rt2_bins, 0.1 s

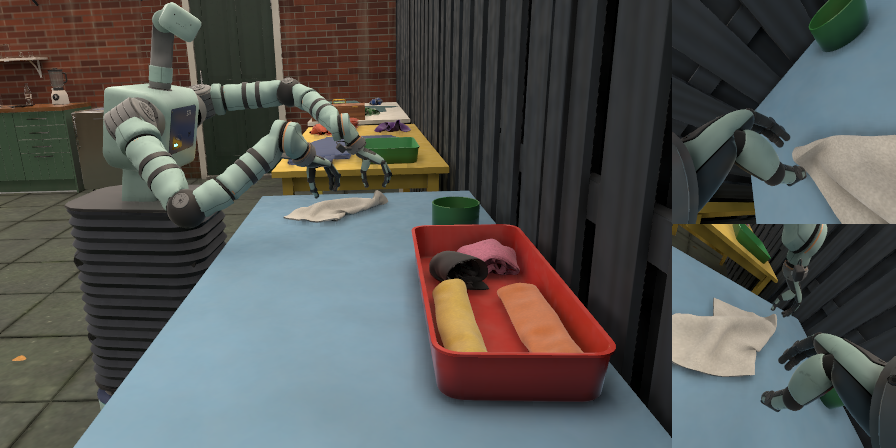R 563 -164 102, 11 13 -99, 65 74 17, 44, tips 13 12 104, 18 68 105, 3 68 106. L 686 72 66, 2 0 -100, -100 -6 -2, 40, tips 12 -13 105, 18 -66 105, 3 -66 105. Base. Camera 771 -1546 425, -12 95 -29, 99 12 -4

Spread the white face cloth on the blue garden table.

0 128 128 128 128 128 128 117 128 128 128 128 128 128 128 128 128 122 126 136 129 126 126 117 128 128 128 128 128 128 128 128 128 128 128 128
